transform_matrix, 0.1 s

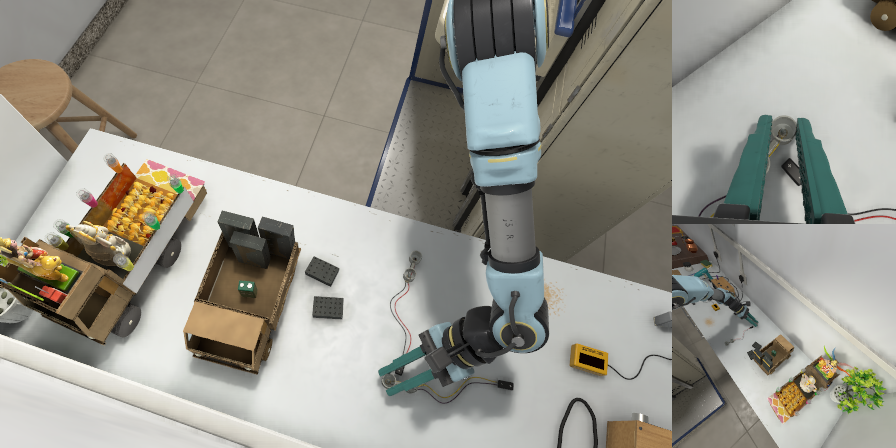R 865 -123 42, 43 -52 -74, -78 -63 0, 21. Camera 965 -191 816, -40 -12 -91, -30 95 1
matrix: 0.464 -0.776 0.427 0.865 -0.572 -0.631 -0.524 -0.123 0.676 -0.001 -0.737 0.042; gripper: 0.021

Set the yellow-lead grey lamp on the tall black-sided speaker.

matrix: 0.480 -0.762 0.434 0.864 -0.561 -0.647 -0.516 -0.125 0.675 0.004 -0.738 0.091; gripper: 0.015
